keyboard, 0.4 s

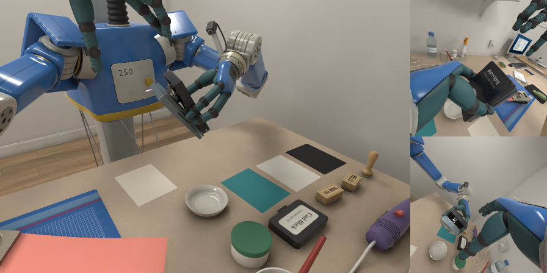R -115 65 422, 37 92 14, 80 -40 46, 96, tips 16 -12 123, 21 106 124, 4 106 125. L -36 193 501, -82 50 -26, -35 -8 93, 75, tips 15 -2 124, 20 -95 127, 4 -90 126. Camera 1170, 1 47 88, 100 -1 0

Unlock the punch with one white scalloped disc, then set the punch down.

R> a36 r1 s33 x1 L> d2 f40 w38 i7 q4 l14 x15
